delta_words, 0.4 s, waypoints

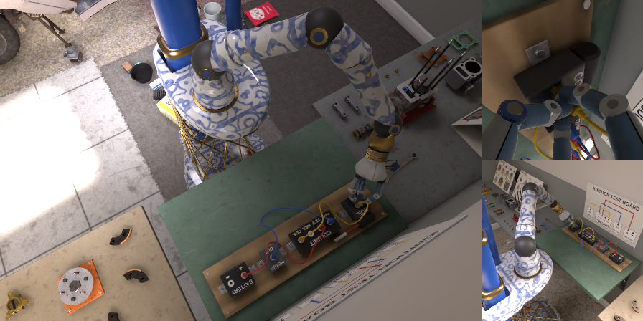R 350 949 251, -15 75 -65, -18 -66 -73, 0, tips 0 2 139, 11 -2 144, -10 5 145. Base. Camera 1013, -2 93 38, 100 2 0

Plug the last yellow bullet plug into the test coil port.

R right 1 up 6 away 2 tipaway 0 open 62t500461508i524523502m474516502 B500500500
